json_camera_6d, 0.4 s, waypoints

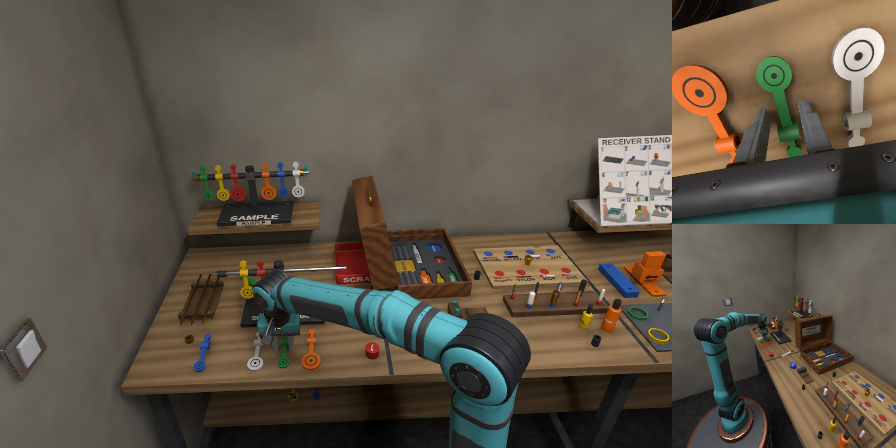R -149 349 1201, 4 81 59, -100 5 0, 33. Base. Camera 939, -4 -86 -52
{"arm": {"position": [-0.149, 0.349, 1.201], "rotation": [0.026, 0.586, -0.810, -0.999, 0.049, 0.003], "gripper": 0.033}, "base": [0.000, 0.000, 0.000]}

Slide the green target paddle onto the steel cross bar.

{"arm": {"position": [-0.149, 0.360, 1.207], "rotation": [0.027, 0.587, -0.809, -0.999, 0.048, 0.002], "gripper": 0.033}, "base": [0.000, 0.000, 0.000]}
